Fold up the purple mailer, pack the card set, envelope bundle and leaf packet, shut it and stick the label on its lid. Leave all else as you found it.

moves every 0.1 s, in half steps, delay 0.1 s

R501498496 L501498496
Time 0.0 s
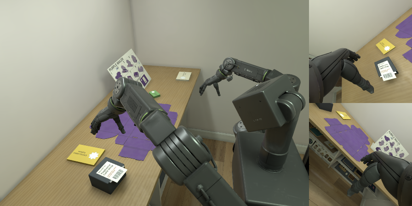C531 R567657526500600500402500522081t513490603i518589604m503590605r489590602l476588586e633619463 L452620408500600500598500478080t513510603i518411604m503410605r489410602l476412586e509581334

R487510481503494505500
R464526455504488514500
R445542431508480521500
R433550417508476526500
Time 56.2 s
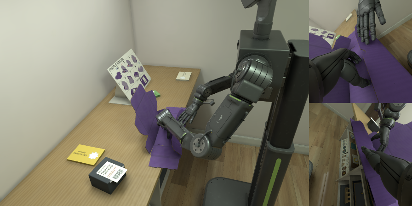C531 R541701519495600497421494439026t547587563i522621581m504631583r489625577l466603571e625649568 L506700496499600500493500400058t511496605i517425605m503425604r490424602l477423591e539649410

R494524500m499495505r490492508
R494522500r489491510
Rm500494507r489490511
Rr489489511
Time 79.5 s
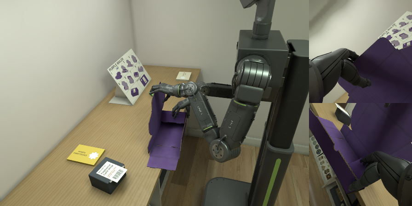C531 R526688518484599496403483481072t513499606i518584606m503583605r490583601l478579590e628660535 L495640498444578528570563466060t513497605i518425606m504425605r490424602l477423591e561659418

hold
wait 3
L499498502
hold
hold
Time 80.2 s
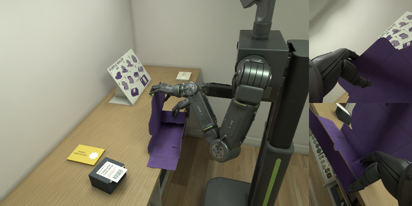C531 R526688518484599496403484481072t513499605i518584606m503583605r490582601l478578591e628660535 L495640498444578528570563466060t513497605i518424606m504425605r490424602l477423591e561659418

hold
R503506503499494502500 L485476501500498500500
R506510508498486506500t500499500m500501500r499499501l499504498 L470454501
R506512513497478509500t500495499i500502499m500503500r499502501l499506497 L473448493497506497500
R506512515496474511500t500493498i500503499m500504500r500505501l499508496 L490458486494518494500
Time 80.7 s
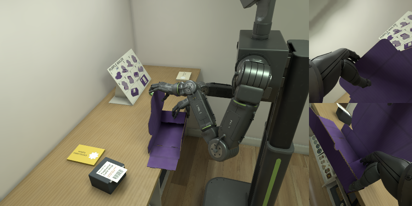C531 R526689518483598496404483478072t513499605i518584606m503583605r490583601l478579590e628660536 L493637498444578527570563466060t513497605i518424606m504425605r490424602l477423591e558659420

R503512516496468511500t500493498i500505498m500504500r499503501l499508496 L510472476491530489500
R503510518494462511500i500504499r499502501 L522482471488538485500
R500510519494458511500i500504499m500502500r499502500 L528486467488542485500
R498508520492456510500t500501500i500501499m500499500r499499500l500501500 L530490466486542485500
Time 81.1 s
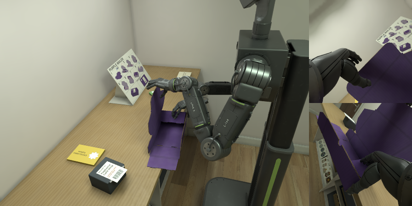C531 R526690520478597491410476463081t513491604i518585605m503588605r490589602l477585587e629658548 L493632496451582531568558455060t513497605i518424606m504425605r490424602l477423591e550656415

R494508517493456508500 L532492466488544485500
R491506514494456504500t500503501i500498500m500499500r499499501l500498501 L532496466487544483500
R488506511497456503500t500507502i500501500m500499501r500498501l500497502 L528514465486544485500
R487504508497456503500t500511502i500499500m500498501 L523538461482542484500
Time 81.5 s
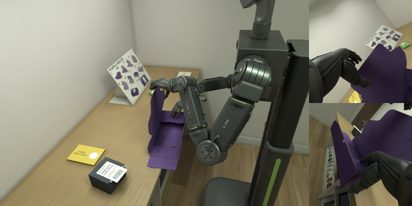C531 R525691523476596483423470443081t513493604i518583606m503588605r489590602l477586587e624652565 L498631491466587534559548436060t513497605i518424606m504425605r490424602l477423591e544649403

R485504508497456503500i500499500r500499500 L518566458480540485500
R485502506495458503500i500499500m500498500r500499500 L514586456476538484500
R486502504497460501500t500503500m500497500l500499500 L514600458475538486500
R487502502498462499500t500502500i500499501r500499500 L513606462475538487500
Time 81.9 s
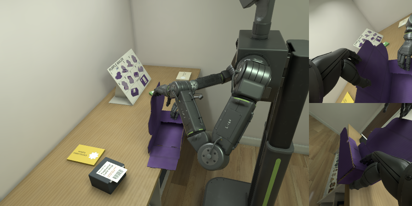C531 R523692524479595476439468427070t513503606i518583606m503587606r489589602l477582589e615647572 L502640485481593531546536419060t513497605i518424606m504425605r490424602l477423591e543643391

R487502500500464500500t500502500i500498501 L511608474474540489500
R488504498500466500500t500502500m500498500r500499500l499501500 L508610488474540489500
R489504496503466499500 L506612513475540492500
R489506496503468499500i500498500r500499500 L505614531477540494500
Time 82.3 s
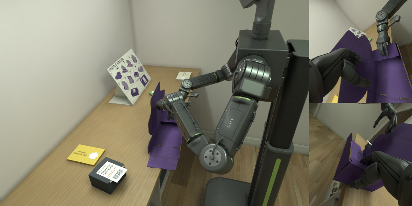C531 R521692524485595471456467417066t513505606i518583606m503585605r490588602l478579590e607647573 L503657480493598520529521407060t513497605i518424606m504425605r490424602l477423591e543638385

R491506497504470499500m500499500 L505616548478542497500
R492506499505472497500t500501500i500498500m500499500r500499500 L505616554478542497500
R494506500509478497500i500497500m500498500l500499500 L505616556480538498500
R497506501512486496500t500502499r500499500 L505614554484532499500
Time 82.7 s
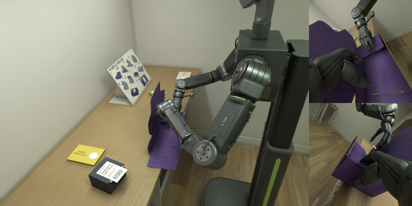C531 R519693523490595471470469410065t513506606i517582606m503584605r490587602l477581589e599646572 L504676485499600508507508401060t513497605i518424606m504425605r490424602l477423591e539641394

R499508502516492497500m500498500l500499501 L504608546489522501500
R499508502518496497500t500502499i500496500m500498500r500499500l500499501 L503598535
R501508503518496496500t500503500i500494500m500496500l500497502 L503580522497504501500
R501508503518496496500t500504500i500494500m500496500r500499500l500496502 L503562511
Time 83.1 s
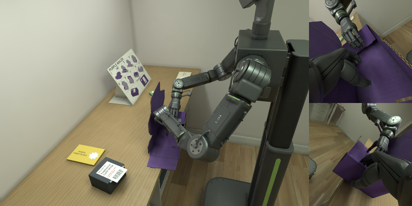C531 R519694524494597477476476406060t513508605i517580606m503582605r490586602l477580590e596645572 L504694493500600500492500400060t513497605i518424606m504425605r490424602l477423591e537645406

Rt500504500i500494500m500495500r500499500l500496501 L501538503
Rt500504499i500494500m500496500l500496501
Rt500504499i500494500m500496500r500499500l500497500 Lm499499501
Rt500504499i501494500m500496500r500499500l499498499
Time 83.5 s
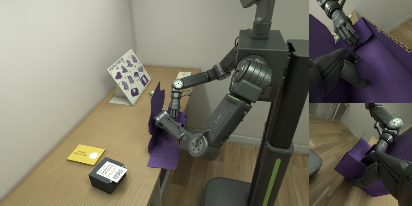C531 R519695524496599484477484404051t513513605i517576605m503577605r490585602l477572592e594645572 L504700495500600501492501400060t513497605i518425606m504425605r490424602l477423591e537647409

Rt500503500i501494500m500496500r500499500l499499499
Rt500503500i501494500m500496500r500499500 Lt500499500
R500500500t500504500i500494500m500496500r500499500l500499499 Li500499500m499498501
R500504500504500499500i500494500m500496500r500499500
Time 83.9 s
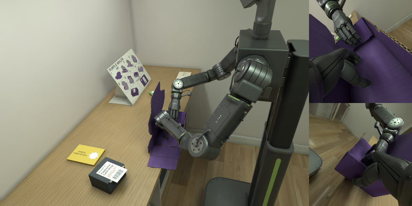C531 R519696524496599485477484404045t513516604i518573605m503574605r490583602l477569592e593645572 L504700495500600501492501400060t513498605i518425606m504425605r490424602l477423591e537647409

R500508500509500497500t500504500r500499500l500498500
R500510500514500496500t500505499i500494500r500498500 Li500498499
R500512500516500495500t500507499i500494500m500497500l500498500
R500512500518500496500t500508499i500494500m500496500r500498500l500498500 Lm499497501
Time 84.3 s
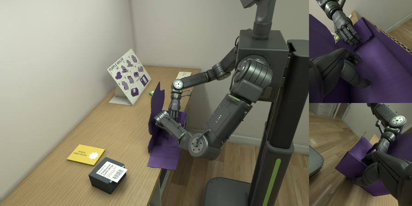C531 R519696525497599488477488403040t513518604i518570605m503571605r490582602l477567592e593644572 L504700495500600501492501400060t513498604i518425605m504425605r490424602l477423591e537647409

R500512500518500496500t501509498i500494499m500495499r500498500l500498500 Lt500498500i500500501
R501510498518500497500t501510498i500494499m500496499r500498500l500498500 L501512496i500501501
R500508500518500497500t501512498i500494500m500496500r500498500l500497500 Lm498496502
R501506498518500496500t501512497i500494500m500497500r500497500
